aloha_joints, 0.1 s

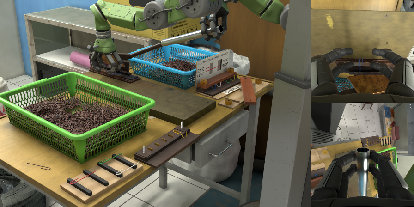R joints -42 -29 82 73 151 165 68, 225 144 280, -45 45 -77, -11 83 55, 0, tips 19 -6 146, 18 2 145, -18 4 145, -18 -4 145. L joints 18 38 19 35 39 -112 -142, 624 367 71, 1 -4 -100, 94 35 0, 40, tips 18 28 130, 18 -28 131, -18 -28 131, -18 28 131. Torso joints 731. Base. Camera -819 983 621, 79 -46 -41, -51 -86 -1
[0.319, 0.657, 0.328, 0.614, 0.675, -1.951, -2.472, 0.32, 0.018, 0.028, 0.130, 0.018, -0.028, 0.131, -0.018, -0.028, 0.131, -0.018, 0.028, 0.131, -0.729, -0.514, 1.423, 1.282, 2.638, 2.876, 1.183, 0.00, 0.019, -0.006, 0.146, 0.018, 0.002, 0.145, -0.018, 0.004, 0.145, -0.018, -0.004, 0.145, 0.731, 0.000, 0.000, 0.000]

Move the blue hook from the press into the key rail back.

[0.316, 0.656, 0.324, 0.613, 0.670, -1.942, -2.468, 0.31, 0.018, 0.027, 0.130, 0.018, -0.026, 0.131, -0.018, -0.026, 0.131, -0.018, 0.026, 0.131, -0.732, -0.507, 1.426, 1.277, 2.636, 2.879, 1.186, 0.00, 0.019, 0.027, 0.123, 0.018, -0.038, 0.111, -0.018, -0.037, 0.111, -0.018, 0.038, 0.111, 0.732, 0.000, 0.000, 0.000]
